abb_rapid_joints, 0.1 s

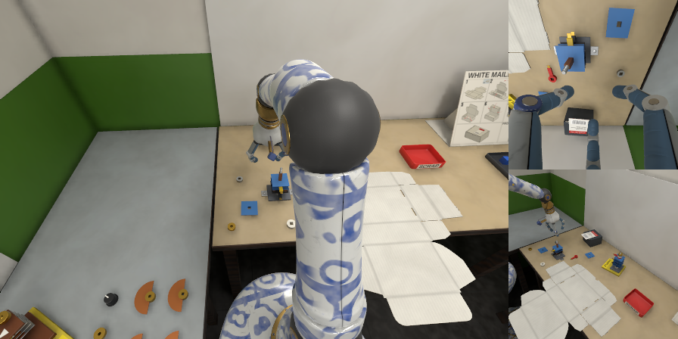R joints -7 17 -15 103 4 48 -58, 545 -48 171, 23 -4 -97, 64 76 12, 66, tips 0 -41 147, 35 20 146, -36 20 146. Torso joints 486. Base. Head -15 47. Camera 17 131 690, 66 -17 -73, -26 -97 0
MoveAbsJ [-7.2,16.5,-14.5,102.7,4.3,48.0,-58.1], vmax, fine, tool0;
g_MoveTo 65.8;
Set_thumb [0.0,-40.9,146.5];
Set_index [35.4,20.3,146.5];
Set_middle [-35.5,20.5,146.3];
Set_torso [486.3];
Set_base [0.0,0.0,0.0];
Set_head [-14.8,47.1];

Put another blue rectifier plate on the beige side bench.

MoveAbsJ [-4.1,12.1,-15.6,108.6,4.5,43.7,-62.8], vmax, fine, tool0;
g_MoveTo 66.3;
Set_thumb [0.0,-40.8,146.8];
Set_index [35.7,20.5,146.5];
Set_middle [-35.8,20.7,146.4];
